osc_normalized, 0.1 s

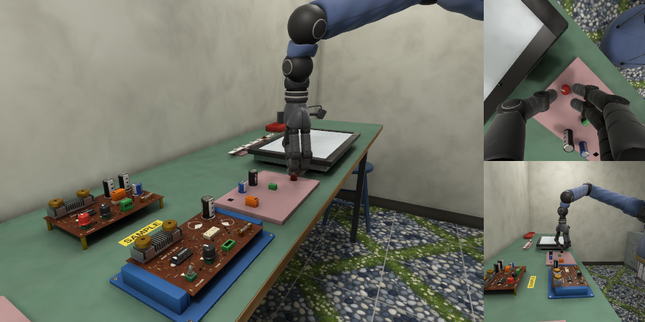R 690 -173 53, 1 -2 -100, -78 62 -2, 24, tips 0 -24 176, 15 22 178, -15 22 178. Camera 279 472 311, 65 -69 -31, -73 -69 -1

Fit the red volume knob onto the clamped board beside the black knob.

[0.001, -0.003, -0.036, 0.000, 0.000, 0.000, 0.68, 0.000, 0.000, 0.000, 0.000, 0.000, 0.000, 0.000, 0.000, 0.000]
